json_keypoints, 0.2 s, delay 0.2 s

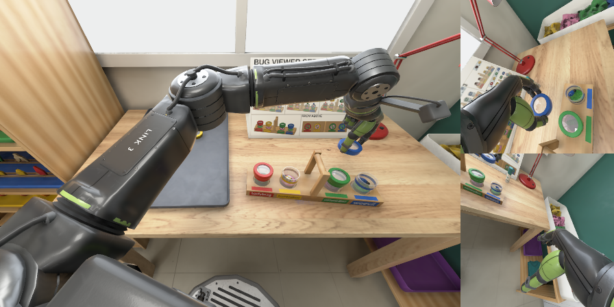R 195 -467 918, 0 0 -100, 99 -14 0, 96, tips 15 -12 123, 21 106 124, 4 106 125, -13 107 122, -28 104 102. L 532 -169 887, 0 0 -100, -81 58 0, 48, tips 15 -15 125, 25 -78 125, 6 -79 125, -10 -42 56, -22 -41 51. Base. Head 20 45. Camera 97 25 1191, 67 24 -71, 34 -94 0
{"right": {"points": [194.7, -467.7, 1038.4, 137.5, -459.2, 918.4, 252.3, -475.7, 918.5], "thumb": [15.0, -12.1, 123.0], "index": [21.1, 105.7, 124.2], "middle": [4.0, 106.4, 125.3], "ring": [-12.5, 106.7, 121.6], "little": [-28.1, 104.4, 102.2]}, "left": {"points": [531.6, -169.0, 1006.7, 503.8, -149.1, 886.7, 559.2, -189.0, 886.7], "thumb": [14.7, -15.0, 124.5], "index": [24.7, -77.9, 125.5], "middle": [6.4, -78.6, 125.0], "ring": [-10.0, -42.2, 56.1], "little": [-21.8, -41.4, 51.1]}, "base": [0.0, 0.0, 0.000], "head": [0.348, 0.783]}

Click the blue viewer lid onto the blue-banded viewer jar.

{"right": {"points": [194.6, -467.7, 1038.5, 137.5, -459.1, 918.4, 252.3, -475.6, 918.6], "thumb": [14.9, -12.0, 123.1], "index": [21.1, 105.6, 124.3], "ring": [-12.6, 106.7, 121.6]}, "left": {"points": [493.4, -238.3, 965.8, 475.0, -220.9, 845.5, 514.1, -257.1, 846.1], "thumb": [18.8, -55.3, 112.2], "index": [21.9, -57.0, 121.2], "middle": [6.1, -58.5, 119.0], "ring": [-10.0, -43.2, 56.1], "little": [-21.1, -40.6, 51.7]}}
